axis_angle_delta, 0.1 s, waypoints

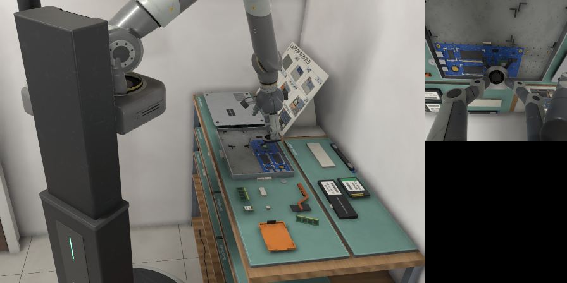R 566 -235 102, 16 -11 -98, 71 70 4, 31, tips 0 -25 178, 30 126 155, 0 29 182, -30 126 155. Base. Camera -670 -773 837, 72 46 -51, 56 -83 5

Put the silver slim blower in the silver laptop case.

position: 4.7 5.6 -1.0; rotation: 0.63 0.78 -0.01 7.1; gripper: 1.7; thumb: 0.0 0.8 -0.2; index: 0.0 -0.1 0.0; middle: 0.0 -1.2 -0.2; ring: 0.0 0.0 0.0
base: 0.0 0.0 0.1
